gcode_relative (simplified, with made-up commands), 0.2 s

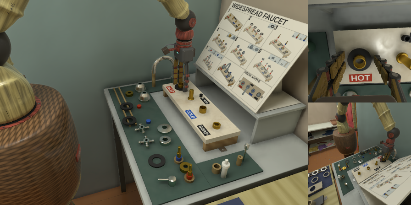R 609 338 72, 0 0 -100, 24 -97 0, 67. Camera 398 -597 599, 8 83 -55, 100 -10 -1

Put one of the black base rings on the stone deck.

G91 G1 X-0.9 Y-0.6 Z18.8 A0.0 B0.0 C0.0 S70.5
